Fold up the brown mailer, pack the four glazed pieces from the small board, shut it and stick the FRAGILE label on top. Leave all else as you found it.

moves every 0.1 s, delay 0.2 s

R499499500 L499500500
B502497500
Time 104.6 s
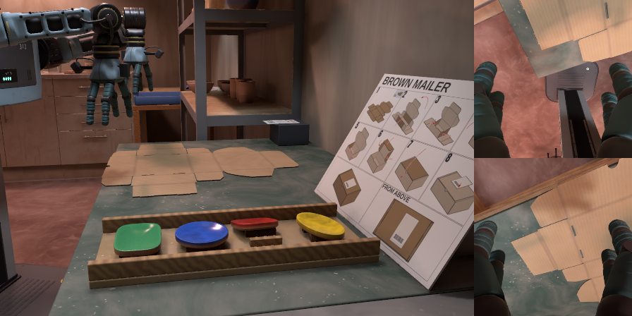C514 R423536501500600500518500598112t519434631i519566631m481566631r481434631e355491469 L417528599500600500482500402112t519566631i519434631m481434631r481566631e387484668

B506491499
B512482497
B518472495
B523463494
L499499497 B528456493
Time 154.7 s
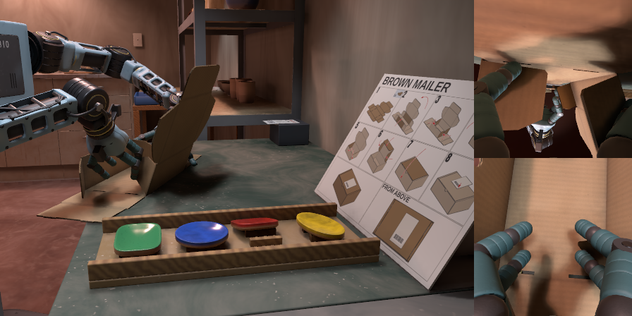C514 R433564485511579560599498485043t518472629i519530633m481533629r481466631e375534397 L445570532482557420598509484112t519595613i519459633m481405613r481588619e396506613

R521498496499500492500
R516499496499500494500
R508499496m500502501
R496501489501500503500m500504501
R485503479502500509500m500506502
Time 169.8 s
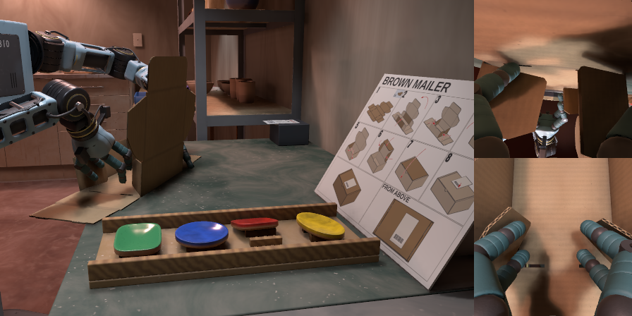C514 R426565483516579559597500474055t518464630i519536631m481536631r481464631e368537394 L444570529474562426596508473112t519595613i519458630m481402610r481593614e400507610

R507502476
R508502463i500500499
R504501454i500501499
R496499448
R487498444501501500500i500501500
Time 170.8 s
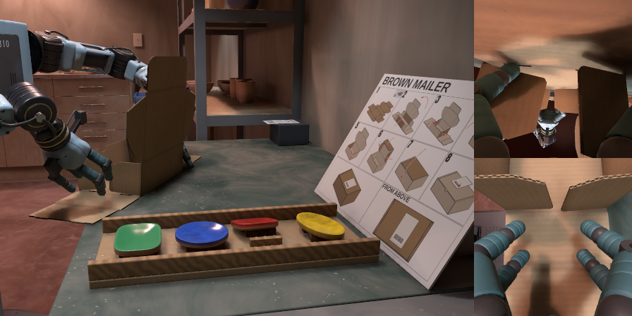C514 R421565458519578560596499470056t518464631i519536631m481536631r481464631e349529379 L444570529474562426596508473112t519595613i519458630m481402610r481593614e400507610

R445508458506514498500
R445508459506514498500
R449507460505514498500
R464505468503511498500
R480503478
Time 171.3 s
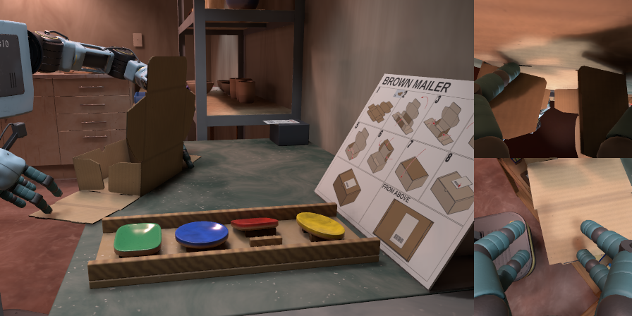C514 R400568441532572562589500454056t518464631i519536631m481536631r481464631e321500371 L443570529474562426596508473112t519595613i519458630m481402610r481593614e400507610

hold
R497500496500501500500
R499500499 L498505500
hold
R500502500
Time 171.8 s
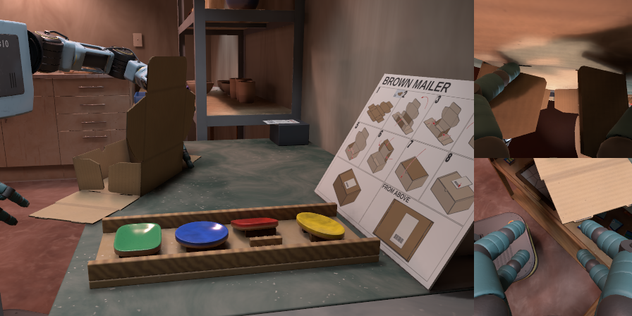C514 R392569433540569560584499445056t518464631i519536631m481536631r481464631e315485374 L444570529474562426596508473112t519595613i519458630m481402610r481593614e400507610

R505513500
R510525499
R514534499
R516537499
R514531505500501500500
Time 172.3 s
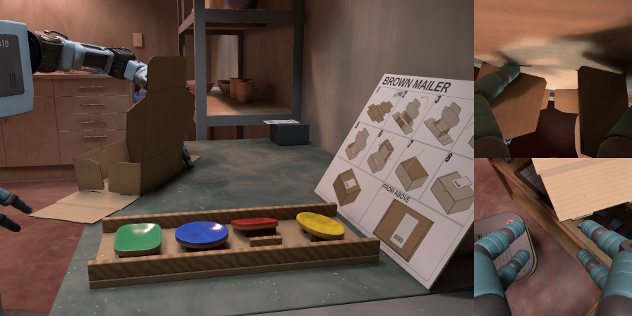C514 R394573433539569560584500446056t518464631i519536631m481536631r481464631e316488373 L443570529474562426596508473112t519595613i519458630m481402610r481593614e400507610

R512522512
R509512518
R508503520
R505494516
R503485510
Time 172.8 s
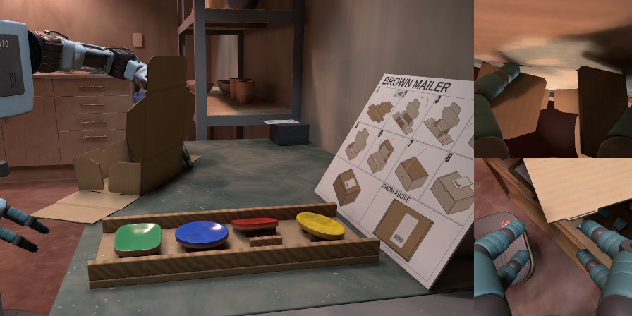C514 R399583436540569560584500445056t518464631i519536631m481536631r481464631e321503371 L444570529474562426596508473112t519595613i519458630m481402610r481593614e400507610

R501478505500499500500
R502475502500497500500
R506472499500490500500
R512469497501483499500
R517465495502478499500
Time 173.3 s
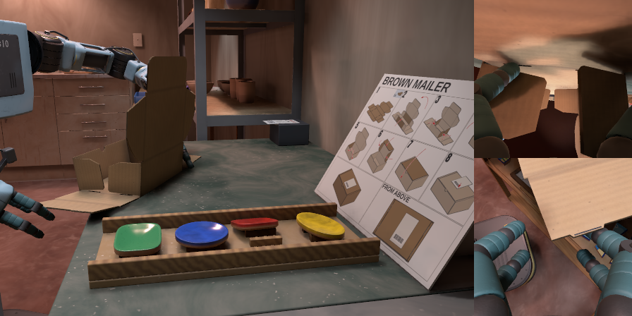C514 R400577439539569561584500446056t518464631i519536631m481536631r481464631e321503371 L443570529474562426596508473112t519595613i519458630m481402610r481593614e400507610

R520463497503476499500
R523460502501481499500
R525459509499487500500
R527458515496494501500
R528459519494498501500e538523504
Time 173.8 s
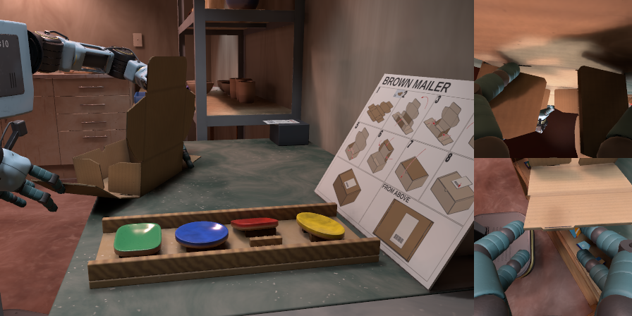C514 R407563439522568570595500470056t518464631i519536631m481536631r481464631e325507371 L443570529474562426596508473112t519595613i519458630m481402610r481593614e400507610

R527462524493500502500
R526465530491500502500
R524469535490500502500t500501499
R523472538489500502500
R519479541489500503500
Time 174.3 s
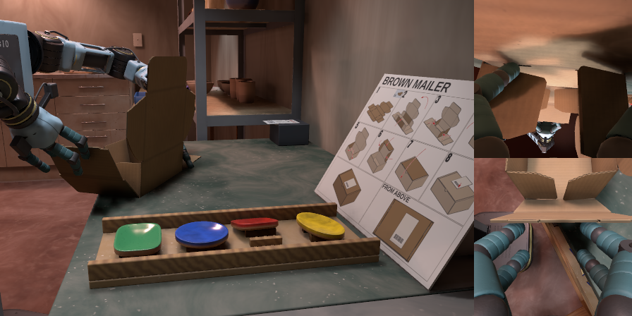C514 R417549447517575564597500474056t518463631i519536631m481536631r481464631e340517373 L443570529474562426596508473112t519595613i519458630m481402610r481593614e400507610

R516486543488499502500
R513496541488495496500
R510505535488489489500t500499501
R508510526488483482500
R506512518488478479500
